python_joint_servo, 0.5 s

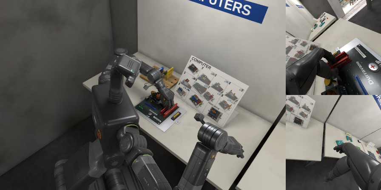R joints 146 86 -82 107 97 -108 22, 339 -443 335, 0 0 -100, 100 0 0, 96, tips 15 -12 123, 21 106 124, 4 106 125, -13 107 122, -28 104 102. L joints 89 62 -86 130 80 -45 5, 394 107 47, 6 -12 -99, -43 89 -13, 15, tips 15 -31 124, 24 -62 126, 6 -60 123, -9 -40 62, -22 -40 56. Torso joints 203. Base. Camera -128 -767 1110, 27 67 -69, 93 -37 1
right.servo_j([2.548, 1.501, -1.435, 1.871, 1.686, -1.884, 0.389])
right.gripper.move(0.096)
right.move_thumb(0.015, -0.012, 0.123)
right.move_index(0.021, 0.106, 0.124)
right.move_middle(0.004, 0.106, 0.125)
right.move_ring(-0.013, 0.107, 0.122)
right.move_little(-0.028, 0.104, 0.102)
left.servo_j([1.548, 1.083, -1.503, 2.266, 1.405, -0.785, 0.092])
left.gripper.move(0.015)
left.move_thumb(0.015, -0.031, 0.124)
left.move_index(0.024, -0.062, 0.126)
left.move_middle(0.006, -0.060, 0.123)
left.move_ring(-0.009, -0.040, 0.062)
left.move_little(-0.022, -0.040, 0.056)
torso.move(0.203)
base.move(0.000, 0.000, 0.000)

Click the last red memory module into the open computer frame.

right.servo_j([2.545, 1.504, -1.437, 1.873, 1.686, -1.881, 0.388])
left.servo_j([1.604, 1.080, -1.501, 2.256, 1.470, -0.816, 0.079])
left.gripper.move(0.025)
left.move_thumb(0.015, -0.029, 0.125)
left.move_index(0.024, -0.064, 0.126)
left.move_middle(0.006, -0.075, 0.128)
left.move_ring(-0.009, -0.040, 0.065)
left.move_little(-0.022, -0.040, 0.060)
torso.move(0.204)
